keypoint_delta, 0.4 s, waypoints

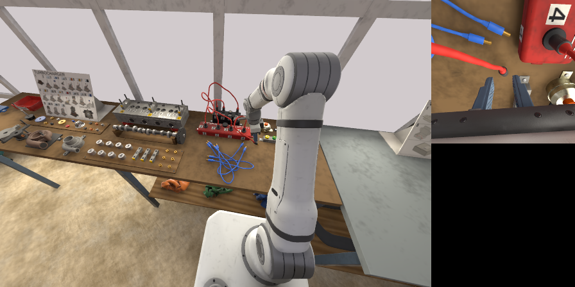R 224 600 551, 25 97 -3, 5 1 100, 30. Base. Head 10 50. Camera 672, 0 77 64, 100 0 0

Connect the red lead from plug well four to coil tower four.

R515543496492504514481503502 B500500500 E500500
